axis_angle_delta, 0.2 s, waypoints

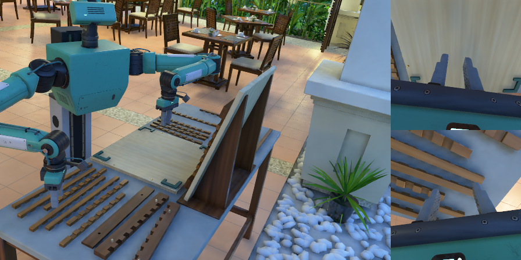R 536 -451 88, 0 0 -100, 75 -66 0, 55. L 420 163 168, 1 0 -100, 11 -99 1, 26. Base. Camera 1466 -943 863, -56 71 -43, 74 66 13

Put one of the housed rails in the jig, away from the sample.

right position: 6.0 5.3 -1.0; rotation: 0.00 -0.03 1.00 17.5
left position: -3.7 8.7 -5.0; rotation: 0.56 0.60 0.58 0.4; gripper: 2.5
base: 0.0 0.0 0.0
